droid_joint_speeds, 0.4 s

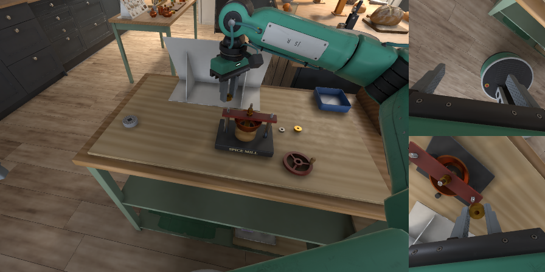R joints 96 40 -81 98 -83 102 -147, 593 -188 203, 0 0 -100, -44 90 0, 26. L joints 98 81 -82 121 100 -103 42, 435 420 191, 0 0 -100, 0 -100 0, 110. Torso joints 537. Base. Camera 133 -16 529, 68 -15 -72, -21 -98 0

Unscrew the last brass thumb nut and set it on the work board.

[-0.07, -0.08, -0.07, 0.10, -0.06, -0.13, 1.51, 1.00, 0.00, 0.00, 0.00, 0.00, 0.00, 0.00, 0.00, 0.00, 0.001, 0.000, 0.000, 0.000]
